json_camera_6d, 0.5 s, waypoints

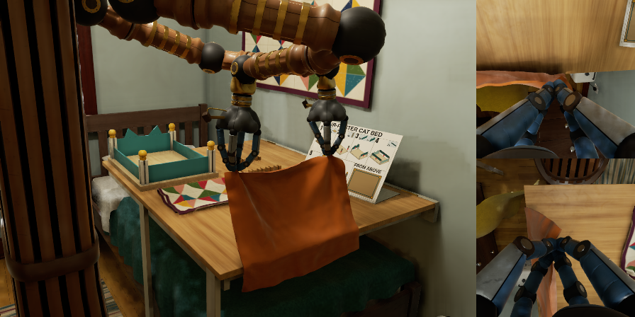R -12 20 1223, -11 97 23, 22 -20 95, 0, tips 0 -9 178, 9 1 180, -4 5 181, -16 2 176. L 311 -32 1417, 9 94 34, 22 -35 91, 4, tips 0 6 182, 6 -6 182, -1 -17 179, -11 0 181. Base. Camera 645, 2 -96 -29
{"right": {"position": [-0.012, 0.020, 1.223], "rotation": [-0.968, -0.158, 0.193, 0.223, -0.198, 0.955], "gripper": 0.000, "thumb": [0.000, -0.009, 0.178], "index": [0.009, 0.001, 0.180], "middle": [-0.004, 0.005, 0.181], "ring": [-0.016, 0.002, 0.176]}, "left": {"position": [0.311, -0.032, 1.417], "rotation": [-0.971, 0.006, 0.239, 0.222, -0.353, 0.909], "gripper": 0.004, "thumb": [0.000, 0.006, 0.182], "index": [0.006, -0.006, 0.182], "middle": [-0.001, -0.017, 0.179], "ring": [-0.011, 0.000, 0.181]}, "base": [0.000, 0.000, 0.000]}

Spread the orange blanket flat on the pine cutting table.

{"right": {"position": [-0.043, 0.047, 1.273], "rotation": [-0.970, -0.146, 0.195, 0.224, -0.214, 0.951], "gripper": 0.000, "thumb": [0.000, 0.015, 0.161], "index": [-0.031, 0.000, 0.149], "middle": [0.000, -0.035, 0.151], "ring": [0.013, 0.000, 0.155]}, "left": {"position": [0.290, -0.006, 1.467], "rotation": [-0.967, 0.031, 0.253, 0.221, -0.394, 0.892], "gripper": 0.000, "thumb": [0.000, -0.026, 0.162], "index": [-0.038, 0.000, 0.150], "middle": [0.000, 0.018, 0.154], "ring": [0.029, 0.000, 0.150]}, "base": [0.000, -0.001, 0.000]}
